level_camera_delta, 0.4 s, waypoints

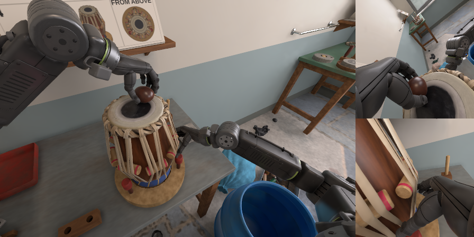R -22 444 338, -76 57 -31, -37 0 93, 81, tips 13 -11 103, 18 89 104, 3 90 105, -10 90 102, -24 88 86. L -83 219 327, 9 99 8, -71 13 -70, 41, tips 13 -13 104, 18 -65 105, 3 -68 105, -10 -63 102, -23 -61 92. Base. Head -14 43. Camera 1291, 0 68 73, 100 0 0

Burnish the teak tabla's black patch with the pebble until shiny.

R498500499500500500500t500501500i500500500m500499500l501499500 L446503449501500500485t500467490i499518496m501512497r501506499l500500500 B500500500
